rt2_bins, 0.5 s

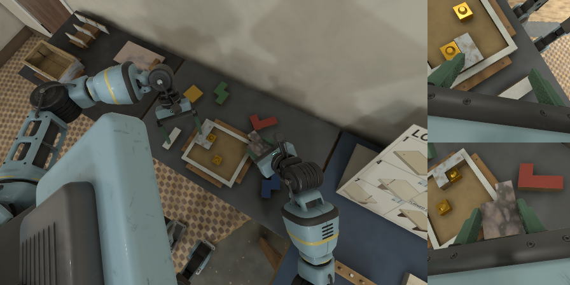R 579 -121 70, 29 66 -69, 91 -41 0, 58. L 490 120 65, -43 -46 -77, -74 68 1, 105. Base. Camera 370 -159 746, 21 24 -95, 52 -85 -10

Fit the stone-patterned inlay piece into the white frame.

0 115 168 125 128 128 196 141 119 150 128 122 133 200 12 128 128 128
